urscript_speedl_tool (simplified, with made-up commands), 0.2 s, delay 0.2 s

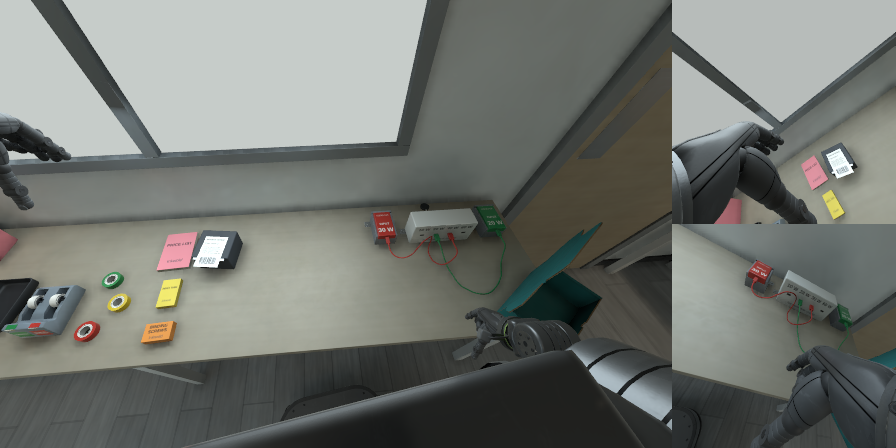R 328 642 162, -20 96 -19, 25 24 94, 61, tips 13 -11 103, 13 89 104, 5 36 62, -8 34 55, -18 33 50. L -403 232 264, 0 100 0, 21 0 -98, 81, tips 13 10 103, 18 -89 104, 3 -90 105, -11 -90 102, -24 -88 86. Base. Head -12 52. Camera 772, 0 79 61, 100 0 0

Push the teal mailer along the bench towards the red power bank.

right: speedl(in_tool([-0.176, -0.044, 0.003, 0.03, -0.17, -0.68]), a=5)
right: rq_move(65)
right: set_thumb([0.000, 0.000, 0.000])
right: set_index([0.000, 0.000, 0.000])
right: set_middle([0.000, 0.000, 0.000])
right: set_ring([0.000, 0.000, 0.000])
right: set_little([0.000, 0.000, 0.000])
left: speedl(in_tool([0.000, 0.000, 0.000, 0.00, 0.00, 0.00]), a=5)
left: rq_move(0)
left: set_thumb([0.000, 0.000, 0.000])
left: set_index([0.000, 0.000, 0.000])
left: set_middle([0.000, 0.000, 0.000])
left: set_ring([0.000, 0.000, 0.000])
left: set_little([0.000, 0.000, 0.000])
set_base([0.000, 0.000, 0.00])
set_head([0.00, 0.00])
